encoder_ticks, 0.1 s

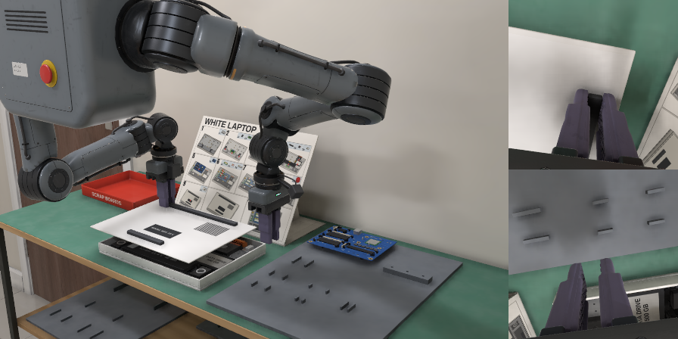R joints 66 43 -99 113 -73 -26 66, 348 -189 93, 0 0 -100, -100 -2 0, 17. L joints -7 -7 3 110 -28 -105 -65, 384 200 82, 0 0 -100, 100 3 0, 13. Torso joints 533. Base. Camera -691 -1025 671, 73 62 -30, 64 -77 -2
2798,2537,923,3334,1221,1752,2800,17,1973,1967,2087,3300,1724,859,1308,13,533,0,0,2048

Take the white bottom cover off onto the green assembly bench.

2826,2438,875,3311,1228,1755,2883,17,1976,1941,2185,3326,1720,840,1212,0,533,0,0,2048
